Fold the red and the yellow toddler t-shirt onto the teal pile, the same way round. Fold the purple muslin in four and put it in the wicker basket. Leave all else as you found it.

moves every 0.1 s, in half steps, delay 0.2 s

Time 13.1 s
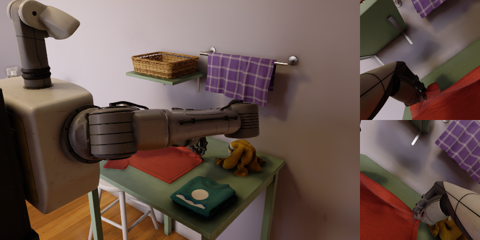C521 R518653548528590534557456569000t517544635i526554635m508555636r489551632e541579453 L470645586527590534443543430000t517458635i525445636m506445635r489448632e357592569

R494504481513502489500t504532485e411424586 L472516463515502488500t504467485
R496506484511502489500t504532485e414454574 L474522465513500489500t504467485
R494508487509502489500t504532485i495484492e426484558 L476526464511500491500t504467485
R491510487509502489500t504532485e437500547 L476528468511500491500t504467485
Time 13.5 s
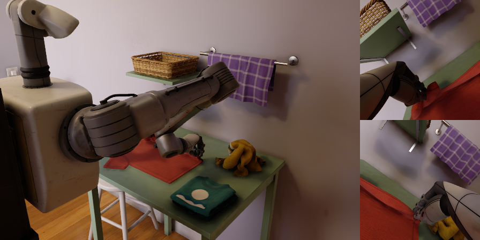C521 R516654545534583543553445564000t517544635i526554635m508555636r489551632e526557472 L464647579535583543447555436000t517458635i525445636m506445635r489448632e350599565

R490512485509502491500t504532485e448512538 L479530470511500491500t504467485
R493510489509502491500t504532485e459516529 L481528474509500493500t504467485
R493508491507500493500t504532485e468520522 L485522477508500495500t504467485
R495506492506500495500t504532485e477514515 L490516483506500495500t504467485
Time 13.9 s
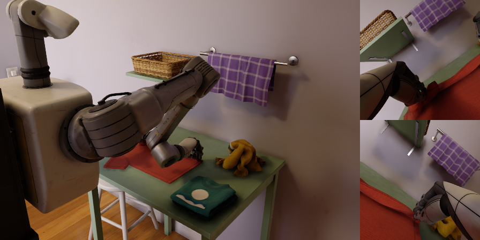C521 R514656543540577549549437560000t517544635i525555635m508555636r489551632e513555482 L459653573541577549451564441000t517458635i525445636m506445636r489448632e346606562

R497502494t504532485 L493508489t504467485
R498500496502502498500t504532485 Lt504467485
Rt504532485 Lt504467485
Rt504532485 L500500498t504467485
